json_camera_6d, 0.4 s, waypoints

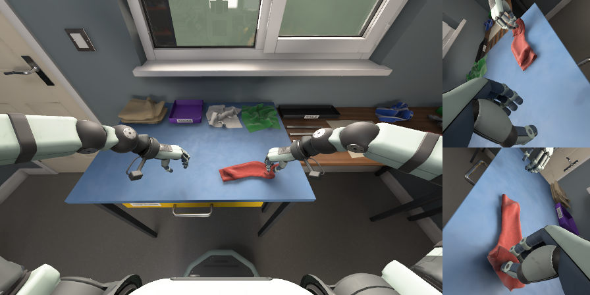R 186 81 543, 0 67 74, -92 -29 26, 2, tips 13 31 105, 18 47 106, 2 44 106, -11 39 102. L -154 71 522, 0 65 76, -91 32 -27, 36, tips 13 -15 104, 18 -64 105, 3 -63 105, -11 -64 102. Base. Head 0 49. Camera 1328, 0 -66 -75
{"right": {"position": [0.186, 0.081, 0.543], "rotation": [-0.390, 0.687, -0.613, -0.921, -0.288, 0.263], "gripper": 0.002, "thumb": [0.013, 0.031, 0.105], "index": [0.018, 0.047, 0.106], "middle": [0.002, 0.044, 0.106], "ring": [-0.011, 0.039, 0.102]}, "left": {"position": [-0.154, 0.071, 0.522], "rotation": [0.425, 0.684, -0.593, -0.905, 0.325, -0.274], "gripper": 0.036, "thumb": [0.013, -0.015, 0.104], "index": [0.018, -0.064, 0.105], "middle": [0.003, -0.063, 0.105], "ring": [-0.011, -0.064, 0.102]}, "base": [0.000, 0.000, 0.000], "head": [0.001, 0.849]}

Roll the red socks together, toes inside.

{"right": {"position": [0.179, 0.074, 0.542], "rotation": [-0.354, 0.703, -0.617, -0.907, -0.098, 0.409], "gripper": 0.000, "thumb": [0.014, 0.047, 0.098], "index": [0.017, 0.036, 0.102], "middle": [0.004, 0.037, 0.103], "ring": [-0.010, 0.038, 0.102]}, "left": {"position": [-0.154, 0.071, 0.522], "rotation": [0.425, 0.684, -0.593, -0.905, 0.325, -0.274], "gripper": 0.035, "thumb": [0.013, -0.015, 0.104], "index": [0.018, -0.064, 0.105], "middle": [0.003, -0.064, 0.105], "ring": [-0.011, -0.064, 0.102]}, "base": [0.000, 0.000, 0.000], "head": [0.002, 0.850]}
